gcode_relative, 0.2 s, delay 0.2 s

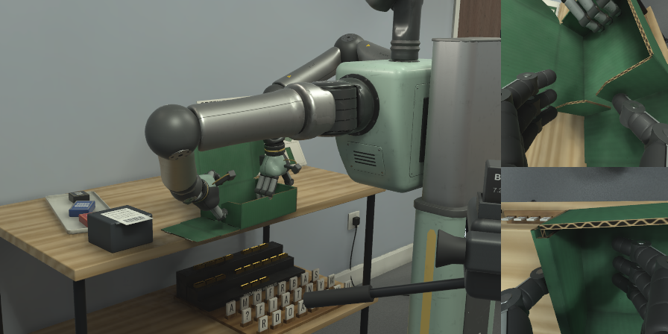R 488 -57 785, 1 -13 -99, -6 99 -13, 54, tips 0 -33 145, 23 37 147, 0 39 146, -23 38 147. L 486 179 836, 45 -81 -38, -61 3 -79, 61, tips 0 40 145, 23 -38 147, 0 -38 147, -23 -38 146. Base. Camera -769 1263 1302, 70 -68 -22, -69 -72 1

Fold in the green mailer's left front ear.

T1 G91 G1 X0.0 Y0.0 Z0.0 A0.0 B0.0 C0.0 S59.5
T2 G91 G1 X-6.1 Y-21.8 Z-0.5 A1.7 B-0.2 C-8.0 S59.1
